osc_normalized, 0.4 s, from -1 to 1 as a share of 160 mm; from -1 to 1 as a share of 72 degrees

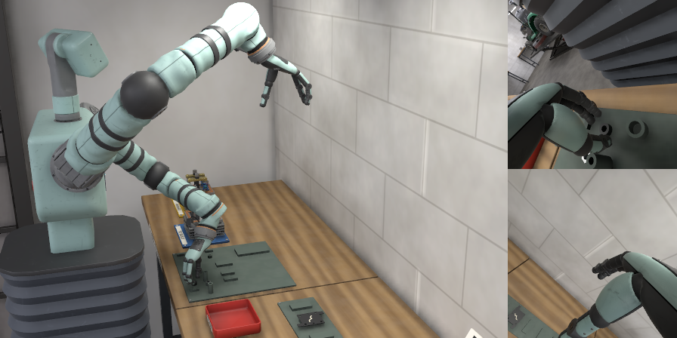R 484 -284 1464, 0 0 -100, 100 0 0, 81, tips 13 -10 103, 18 89 104, 3 90 105. L 291 1 908, 0 0 -100, 62 78 0, 26, tips 13 -20 105, 20 -59 105, 5 -59 105. Base. Camera 85 -1639 1756, 22 93 -30, 97 -24 -3

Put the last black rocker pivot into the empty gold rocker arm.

[0.000, 0.000, 0.000, 0.000, 0.000, 0.000, -1.00, 0.000, 0.000, 0.000, 0.000, 0.000, 0.000, 0.000, 0.000, 0.000, -0.003, 0.002, -0.058, 0.000, 0.000, 0.000, 0.39, -0.001, -0.007, 0.000, 0.000, 0.010, 0.000, 0.000, 0.013, 0.000, 0.000, 0.000, 0.000]
